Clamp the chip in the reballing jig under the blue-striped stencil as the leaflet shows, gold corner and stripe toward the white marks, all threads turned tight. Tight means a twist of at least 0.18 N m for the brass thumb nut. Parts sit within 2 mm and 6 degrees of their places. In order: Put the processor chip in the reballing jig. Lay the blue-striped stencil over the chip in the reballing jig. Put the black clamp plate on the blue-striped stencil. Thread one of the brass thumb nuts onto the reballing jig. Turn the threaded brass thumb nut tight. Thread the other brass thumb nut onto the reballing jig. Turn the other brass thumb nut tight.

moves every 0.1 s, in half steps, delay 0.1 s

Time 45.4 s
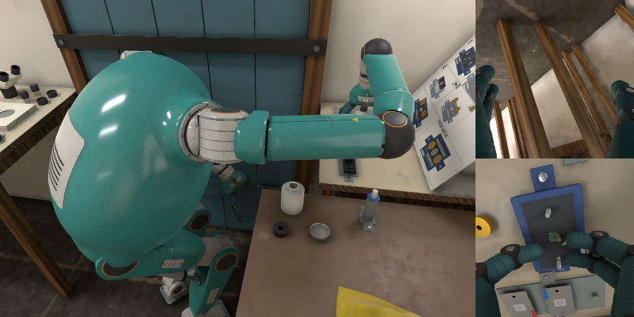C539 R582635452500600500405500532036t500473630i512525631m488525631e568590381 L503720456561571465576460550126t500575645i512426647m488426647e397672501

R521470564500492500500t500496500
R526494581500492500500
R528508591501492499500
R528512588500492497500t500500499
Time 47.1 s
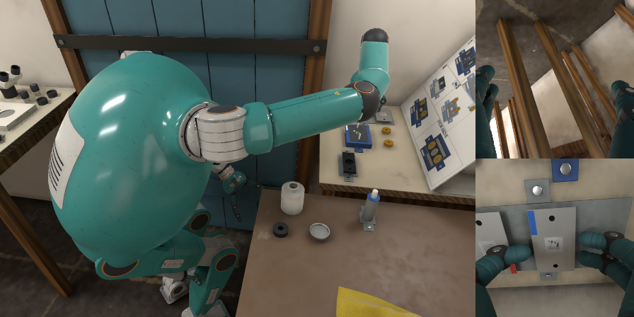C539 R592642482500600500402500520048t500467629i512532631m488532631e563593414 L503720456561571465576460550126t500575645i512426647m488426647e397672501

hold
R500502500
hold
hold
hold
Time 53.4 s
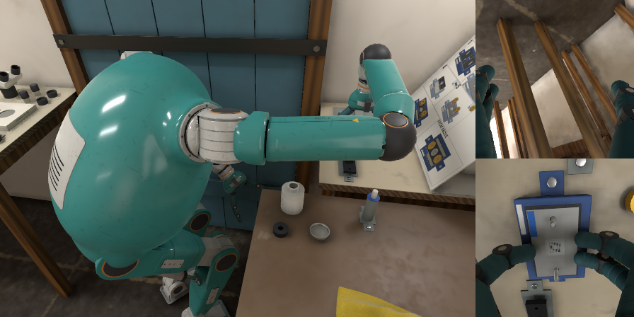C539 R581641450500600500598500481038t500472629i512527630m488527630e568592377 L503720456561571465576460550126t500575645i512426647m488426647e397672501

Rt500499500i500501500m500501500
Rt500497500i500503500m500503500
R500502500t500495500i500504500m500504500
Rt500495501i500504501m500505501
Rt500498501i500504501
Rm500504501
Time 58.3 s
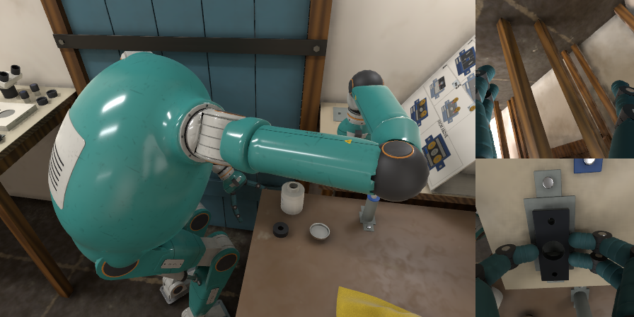C539 R566643417500600500598500480029t500475629i512521630m488521630e555584343 L503720456561571465576460550126t500575645i512426647m488426647e397672501

Rt500505498i500496499m500496499
hold
hold
R500480500m500495499
R501458504
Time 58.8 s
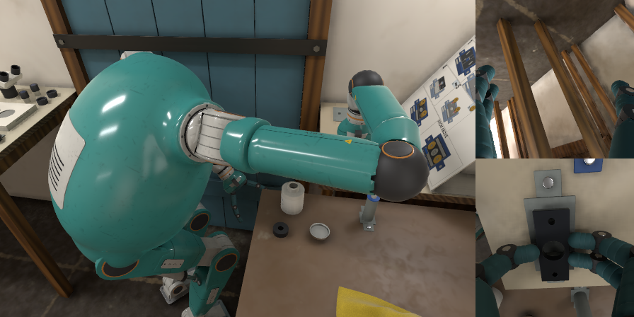C539 R566643417500600500598500480028t500476629i512521630m488521630e555583343 L503720456561571465576460550126t500575645i512426647m488426647e397672501

R508442520e511490523
R517442540e524496544
R529460564e536510571
R536482579
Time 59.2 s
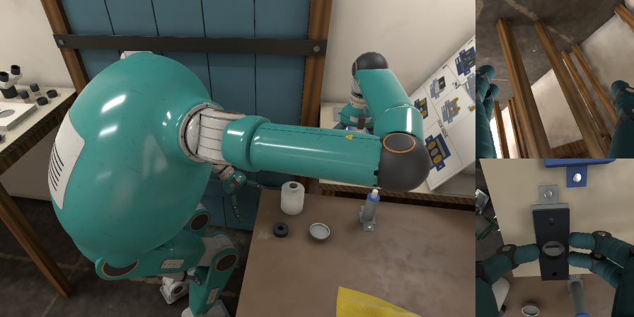C539 R569631423501600500598499480028t500476629i512521630m488521631e560583352 L503720456561571465576460550126t500575645i512426647m488426647e397672501

R540496587
R540500587500500500500
R538504581
R533508571
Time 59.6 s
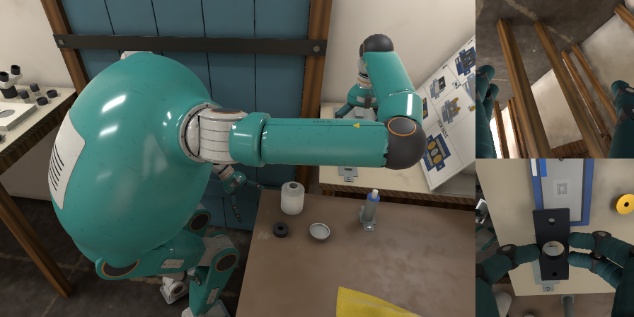C539 R578631441499600500598500480028t500476629i512521630m488521631e567588371 L503720456561571465576460550126t500575645i512426647m488426647e397672501

R522520545
R510528521
R504520504
hold
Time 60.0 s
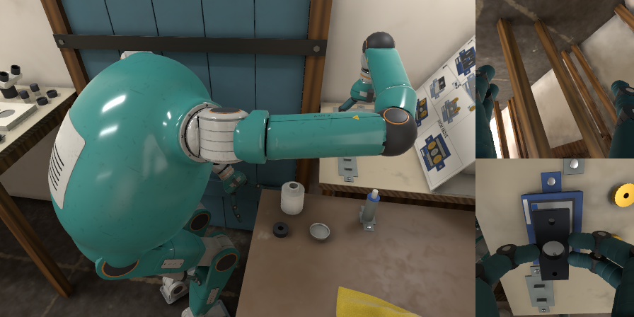C539 R582635450500600500598500480028t500476629i512521630m488521631e568590378 L503720456561571465576460550126t500575645i512426647m488426647e397672501

R500500500
hold
hold
R500502500
R500506500500498500500
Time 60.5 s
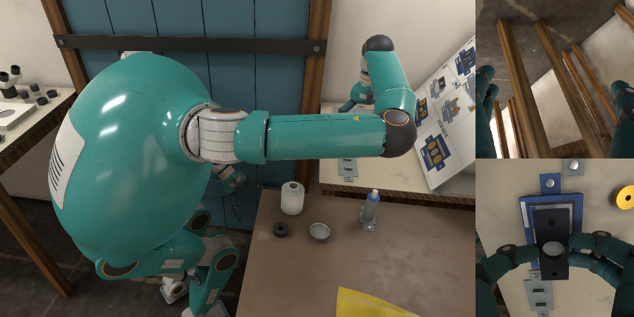C539 R582635450500600500598500480028t500476629i512521630m488521631e568590377 L503720456561571465576460550126t500575645i512426647m488426647e397672501

R500510500
R500512500500498500500
R500512500
R500510500
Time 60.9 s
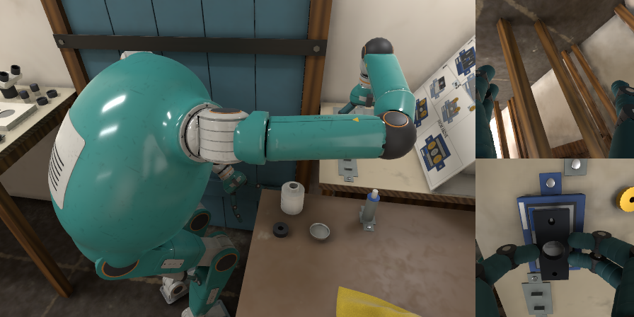C539 R582638450500600500598500482028t500476629i512521630m488521631e568591377 L503720456561571465576460550126t500575645i512426647m488426647e397672501

R500510500
R500510500
R500510500
R500510500
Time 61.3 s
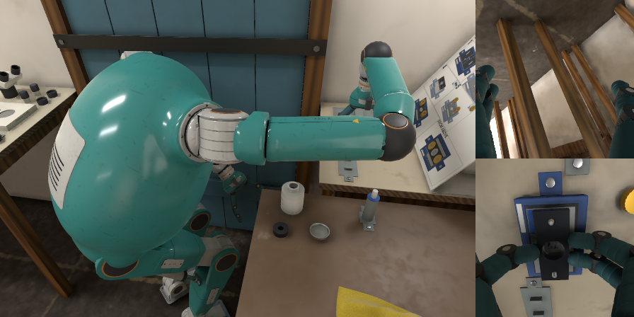C539 R582640450500600500598500482028t500476629i512521630m488521631e568592377 L503720456561571465576460550126t500575645i512426647m488426647e397672501

R500508500
R500504500
hold
hold
R500502500t500502499i500498499m500498499
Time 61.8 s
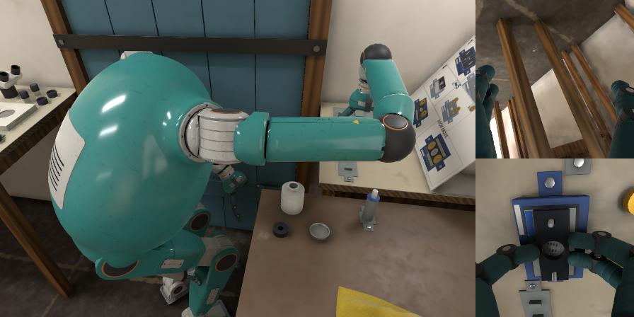C539 R582641450500600500598500482028t500476629i512521630m488520630e568593377 L503720456561571465576460550126t500575645i512426647m488426647e397672501

Rt500501500i500499500m500500501
Rt500499500i500502500m500502500
Rt500497500i500503500m500503500
Rt500496500i500504500m500505500
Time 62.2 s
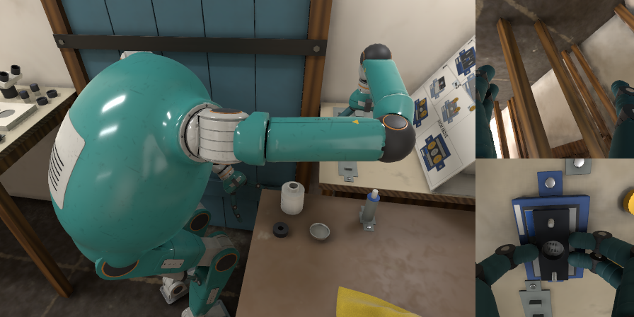C539 R582641450500600500598500482031t500474629i512523630m488522630e568593377 L503720456561571465576460550126t500575645i512426647m488426647e397672501

Rt500495500i500505500m500507501
Ri500505500m500507500
Rm500506501
R500502500t500500501m500505501
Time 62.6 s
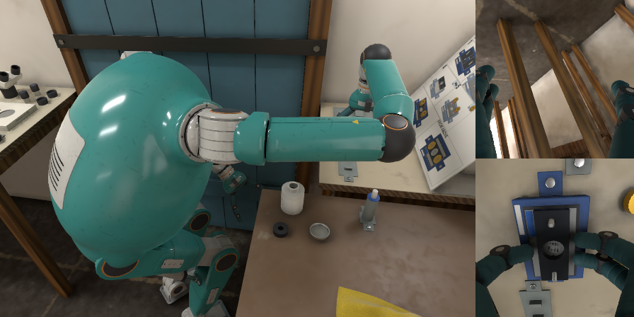C539 R582641450500600500598500482041t500470629i512528630m488528630e568593377 L503720456561571465576460550126t500575645i512426647m488426647e397672501

Rt500500501m500501501
R500494500
R500480500m500498500
R500464500t500501500
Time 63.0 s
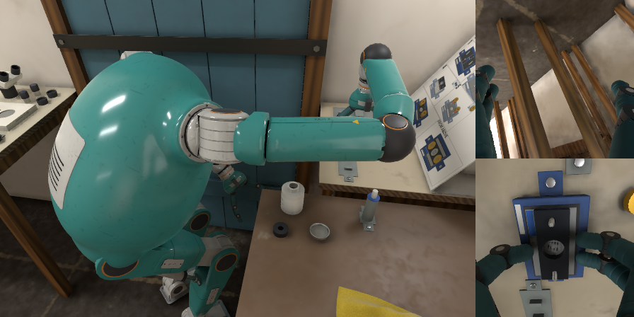C539 R582639450500600500598500482042t500470630i512528630m488529631e568592377 L503720456561571465576460550126t500575645i512426647m488426647e397672501

R500454500
R500462500
R500482500
R500496500
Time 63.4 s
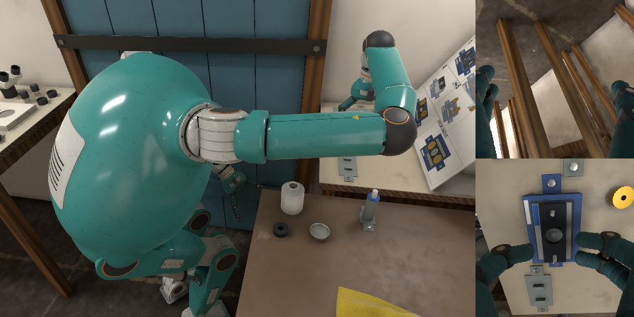C539 R582632450500600500598500481041t500470630i512528630m488528631e568589378 L503720456561571465576460550126t500575645i512426647m488426647e397672501

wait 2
Rt500499502i500502503m500502502
Rt500490510i500511511m500511510
Rt500474516i500527516m500528516
Rt500461513i500533513m500534513
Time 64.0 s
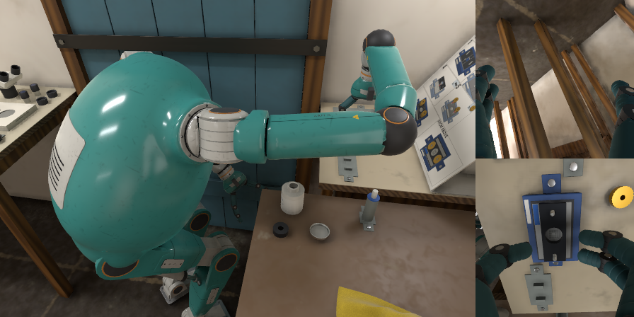C539 R582632450500600500598500481066t500459640i512542642m488542642e568589378 L503720456561571465576460550126t500575645i512426647m488426647e397672501

Rt500471506i500528506m500528506
Rt500482500
Rt500492499i500510499m500509499
Rt500495499m500505499
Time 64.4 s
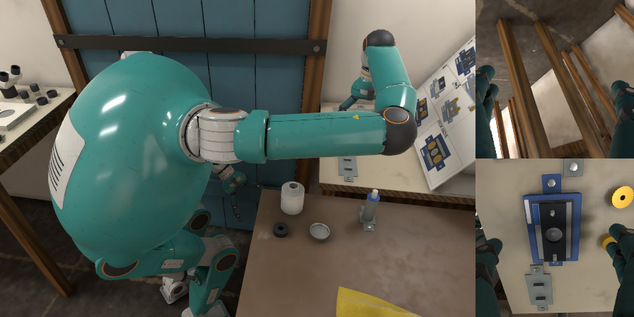C539 R582632450500600500598500481126t500427646i512571647m488571647e568589378 L503720456561571465576460550126t500575645i512426647m488426647e397672501

hold
R501492499500492500500t500509500i500491500m500492500
R504476499500478500500t500512500i500488500m500489500
R518470490500462500500t500511499i500489499m500489499
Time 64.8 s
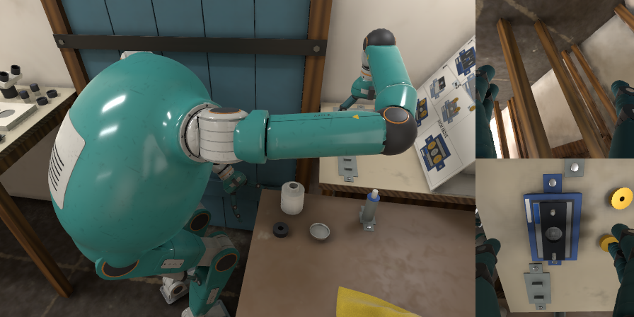C539 R582630450500600500599500489115t500433646i512565647m488565647e568588378 L503720456561571465576460550126t500575645i512426647m488426647e397672501

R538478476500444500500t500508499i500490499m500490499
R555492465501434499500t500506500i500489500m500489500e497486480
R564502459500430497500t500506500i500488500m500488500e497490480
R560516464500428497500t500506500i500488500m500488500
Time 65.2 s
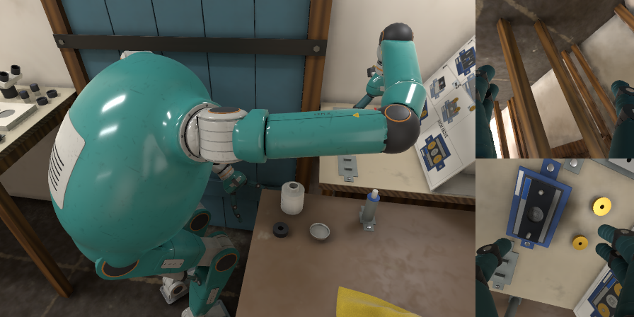C539 R593627443500600500594500534093t500442646i512552647m488552647e567586375 L503720456561571465576460550126t500575645i512426647m488426647e397672501

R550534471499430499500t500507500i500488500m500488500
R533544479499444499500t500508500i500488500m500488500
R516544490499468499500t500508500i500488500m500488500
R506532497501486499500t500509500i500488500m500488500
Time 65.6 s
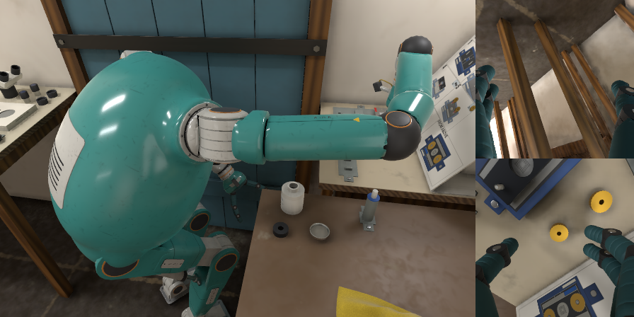C539 R600635439500600499574501568069t500451646i512537647m488537647e567589373 L503720456560571465577460550126t500575645i512426647m488426647e397672501

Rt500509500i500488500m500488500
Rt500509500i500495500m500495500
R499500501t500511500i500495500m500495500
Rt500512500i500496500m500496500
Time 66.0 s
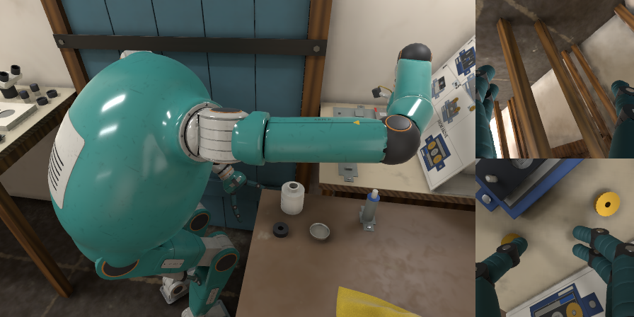C539 R600637439500600500572500569048t500463646i512528647m488528647e567590372 L503720456561571465576460550126t500575645i512426647m488426647e397672501

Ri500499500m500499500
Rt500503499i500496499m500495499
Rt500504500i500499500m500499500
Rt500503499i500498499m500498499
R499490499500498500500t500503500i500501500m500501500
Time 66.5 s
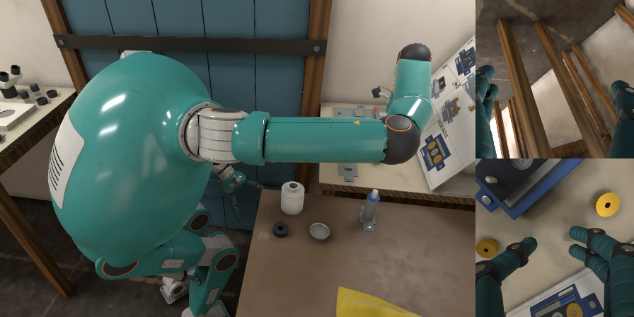C539 R600637439500600500572500569034t500473645i512524646m488524646e567590372 L503720456561571465576460550126t500575645i512426647m488426647e397672501

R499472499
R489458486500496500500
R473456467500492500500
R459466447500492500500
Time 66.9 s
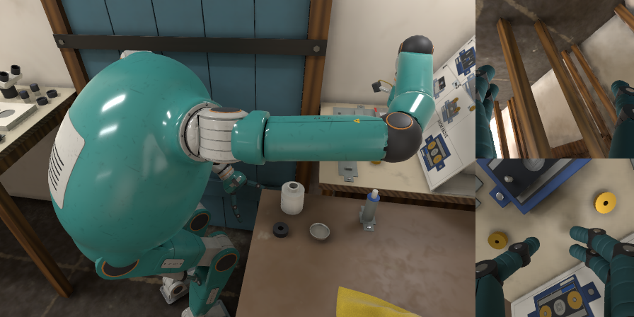C539 R597630435500600501570499572034t500474645i512525646m488524646e566587369 L503720456561571465576460550126t500575645i512426647m488426647e397672501

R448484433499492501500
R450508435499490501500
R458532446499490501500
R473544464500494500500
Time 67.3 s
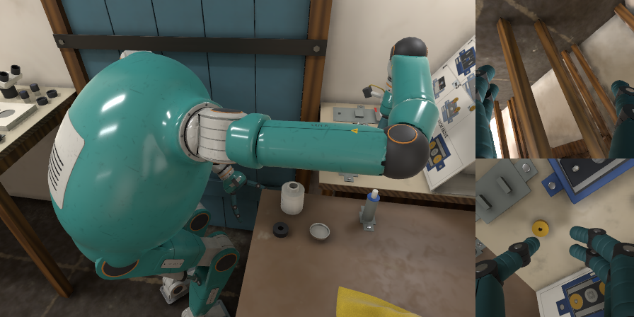C539 R587631422500600500565500576034t500474645i512525646m488524646e561585353 L503720456561571465576460550126t500575645i512426647m488426647e397672501

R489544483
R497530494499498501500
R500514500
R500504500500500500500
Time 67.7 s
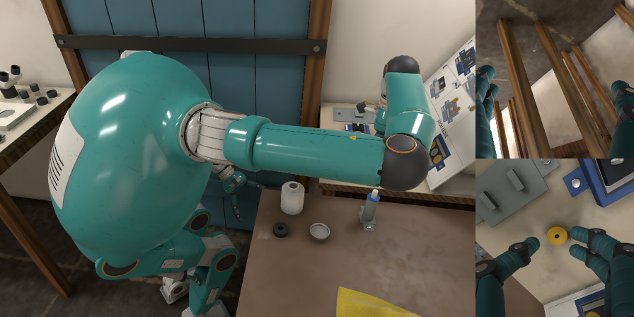C539 R586637420500600500563500577034t500474645i512525646m488524646e560586350 L503720456561571465576460550126t500575645i512426647m488426647e397672501

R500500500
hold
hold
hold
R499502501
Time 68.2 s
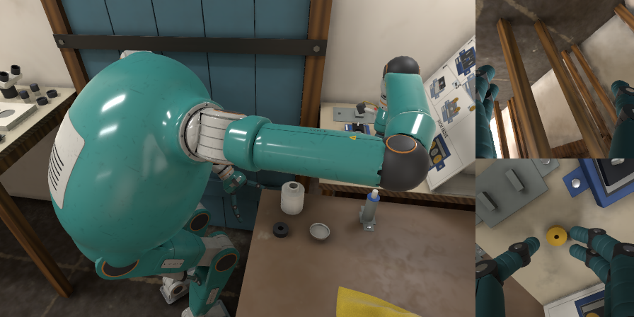C539 R586637420500600500564500577034t500474645i512525646m488524646e560586350 L503720456561571465576460550126t500575645i512426647m488426647e397672501

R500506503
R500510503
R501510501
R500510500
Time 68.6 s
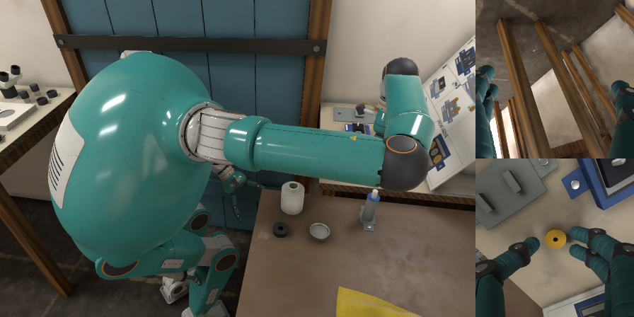C539 R586639421500600500564500577034t500474645i512525646m488524646e560586350 L503720456561571465576460550126t500575645i512426647m488426647e397672501

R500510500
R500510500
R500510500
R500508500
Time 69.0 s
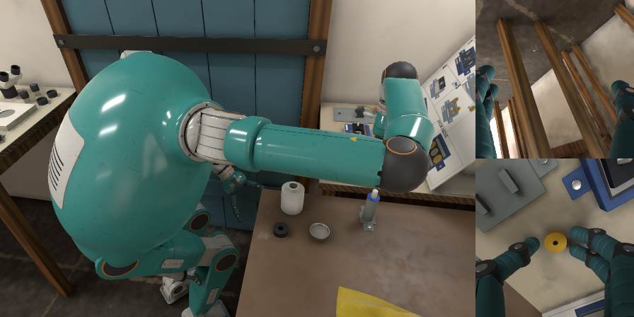C539 R586641421500600500564500577034t500474645i512525646m488524646e560587350 L503720456561571465576460550126t500575645i512426647m488426647e397672501

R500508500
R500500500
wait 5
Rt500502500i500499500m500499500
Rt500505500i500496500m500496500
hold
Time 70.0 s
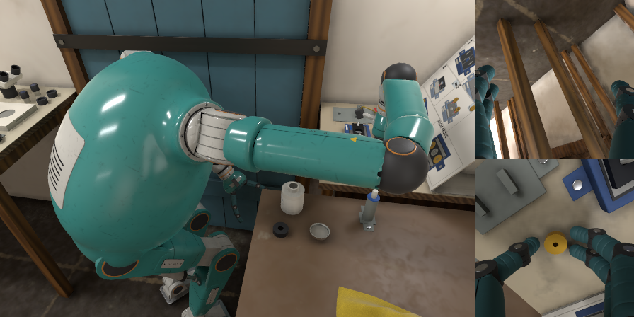C539 R586642421500600500564500577032t500475645i512524646m488524646e560587350 L503720456561571465576460550126t500575645i512426647m488426647e397672501

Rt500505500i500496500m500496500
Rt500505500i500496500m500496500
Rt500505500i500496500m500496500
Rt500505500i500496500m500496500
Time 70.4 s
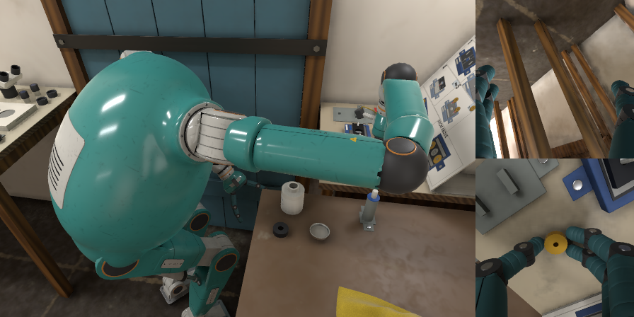C539 R585642421500600500564500577021t500481645i512519646m488519646e560587350 L503720456561571465576460550126t500575645i512426647m488426647e397672501

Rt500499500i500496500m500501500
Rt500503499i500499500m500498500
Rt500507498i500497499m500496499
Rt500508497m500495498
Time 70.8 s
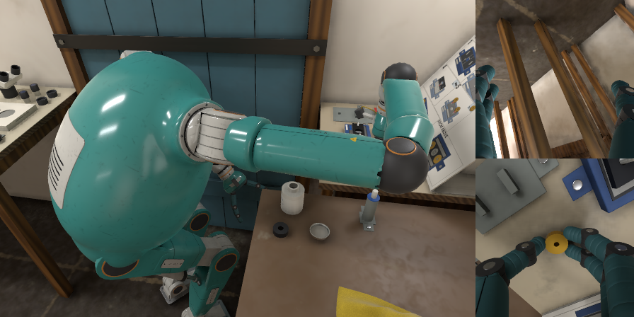C539 R586642421500600500564500577020t500482646i512518647m488518647e560587350 L503720456561571465576460550126t500575645i512426647m488426647e397672501

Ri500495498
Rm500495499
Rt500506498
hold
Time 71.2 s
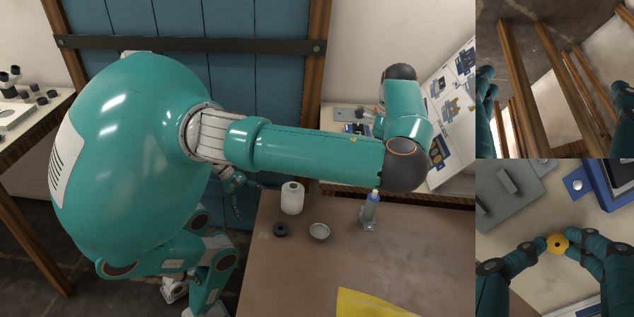C539 R586642421500600500564500577018t500483645i512518646m488518646e560587350 L503720456561571465576460550126t500575645i512426647m488426647e397672501

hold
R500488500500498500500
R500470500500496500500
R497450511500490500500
